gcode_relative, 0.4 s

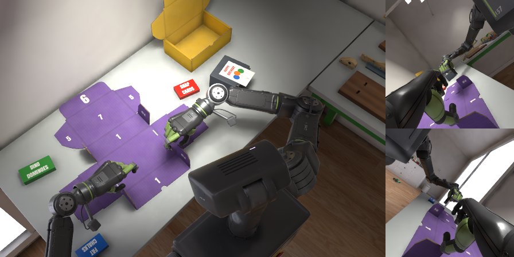R 386 -95 113, 0 59 -80, 0 80 59, 29, tips 16 16 107, 16 78 108, 6 43 75, -10 40 66, -22 39 59. L 392 74 116, 0 -60 -80, 0 80 -60, 29, tips 16 -16 107, 16 -77 108, 6 -43 74, -10 -40 66, -21 -39 60. Base. Camera -113 264 1234, 39 -35 -85, -66 -75 0

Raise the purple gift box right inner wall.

T1 G91 G1 X38.7 Y-70.9 Z-30.7 A-8.4 B-0.3 C-0.1 S29.3
T2 G91 G1 X60.2 Y29.3 Z-5.5 A8.6 B1.0 C7.2 S28.8
